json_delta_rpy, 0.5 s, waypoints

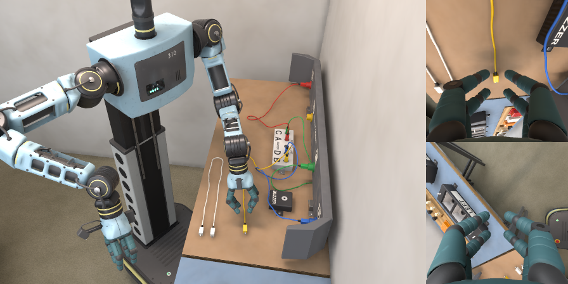R 414 -417 178, 38 -18 -91, -90 16 -41, 22, tips 19 -19 131, 19 19 131, -19 19 131, -19 -19 131. L 472 1 67, 33 -14 -93, 75 64 16, 23, tips 18 19 131, 19 -19 131, -19 -19 131, -19 19 131. Base. Camera 973 -634 1062, -53 53 -66, 71 70 -2

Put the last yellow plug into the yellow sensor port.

{"right": {"position": {"x": -0.1, "y": 0.2, "z": 0.0}, "thumb": {"thumb_x": 0.0, "thumb_y": -0.5, "thumb_z": 0.1}, "index": {"index_x": 0.0, "index_y": 0.3, "index_z": 0.2}, "middle": {"middle_x": 0.0, "middle_y": 0.0, "middle_z": 0.2}, "ring": {"ring_x": 0.0, "ring_y": 0.0, "ring_z": 0.2}}, "left": {"position": {"x": 16.3, "y": -9.7, "z": -29.7}, "rotation": {"roll": 8.1, "pitch": 18.2, "yaw": 4.6}, "thumb": {"thumb_x": 0.0, "thumb_y": -0.2, "thumb_z": 0.0}, "index": {"index_x": 0.0, "index_y": -0.2, "index_z": -0.1}, "middle": {"middle_x": 0.0, "middle_y": 0.2, "middle_z": 0.0}, "ring": {"ring_x": 0.0, "ring_y": 0.2, "ring_z": -0.3}}, "base": {"forward": -0.1, "left": 0.0, "turn_left": 0.0}}
